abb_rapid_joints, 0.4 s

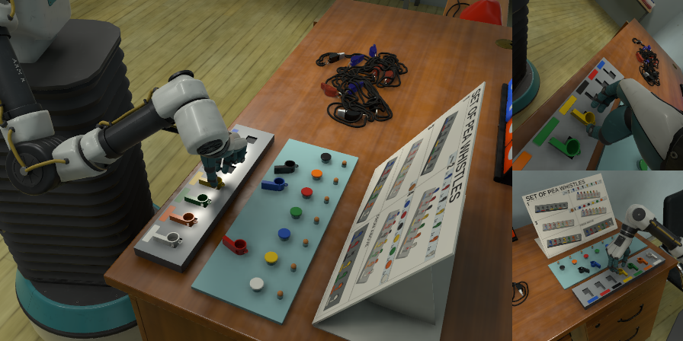R joints 22 29 107 69 -104 -53, 446 -254 54, -3 2 -100, 21 98 1, 29, tips 15 25 124, 24 69 126, 6 68 126, -10 43 57, -22 41 52. Torso joints 282. Camera 570 -971 701, -5 75 -66, 100 7 0
MoveAbsJ [22.1,29.2,107.1,69.5,-104.3,-53.0], vmax, fine, tool0;
g_MoveTo 28.8;
Set_thumb [14.6,24.5,124.5];
Set_index [23.8,68.9,126.1];
Set_middle [6.2,67.7,125.6];
Set_ring [-10.1,42.7,57.0];
Set_little [-21.9,41.2,52.3];
Set_torso [281.5];

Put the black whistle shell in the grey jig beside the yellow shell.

MoveAbsJ [35.1,16.7,93.1,56.9,-111.4,-61.3], vmax, fine, tool0;
g_MoveTo 33.4;
Set_thumb [15.4,22.8,124.4];
Set_index [23.8,70.9,126.1];
Set_middle [6.2,71.6,125.5];
Set_ring [-10.1,40.7,63.0];
Set_little [-21.0,39.2,58.6];
